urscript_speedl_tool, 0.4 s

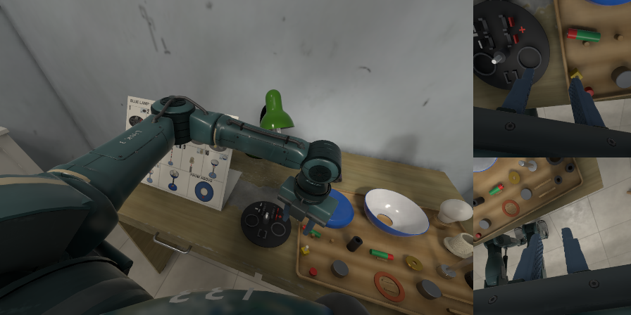R 483 208 55, 0 100 1, 84 0 -54, 26. L 152 421 244, 0 100 1, 75 0 -66, 46. Base. Head 28 40. Camera 509, 0 64 77, 100 0 0

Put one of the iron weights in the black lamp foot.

speedl(in_tool([0.000, 0.000, 0.000, 0.00, 0.00, 0.00]), a=5) # right
rq_move(195) # right
speedl(in_tool([0.012, 0.244, -0.017, 0.00, 0.00, 0.00]), a=5) # left
rq_move(149) # left
set_base([0.000, 0.000, 0.000])
set_head([0.00, 0.00])
